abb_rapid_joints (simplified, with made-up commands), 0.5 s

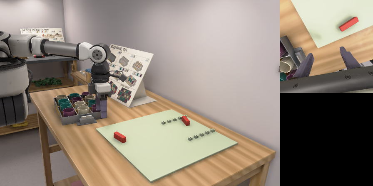R joints -90 105 82 130 74 86 -30, 567 141 99, -1 1 -100, -19 -98 0, 68. Torso joints 579. Base. Camera 218 -647 467, 53 79 -32, 84 -55 3
MoveAbsJ [-90.4,105.2,82.2,130.3,73.5,86.4,-29.7], v10, fine, tool0;
g_MoveTo 68.4;
Set_torso [578.7];
Set_base [0.0,0.0,0.0];

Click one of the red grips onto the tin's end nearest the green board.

MoveAbsJ [-76.6,109.1,86.1,129.4,72.8,80.8,-60.4], v200, fine, tool0;
g_MoveTo 68.3;
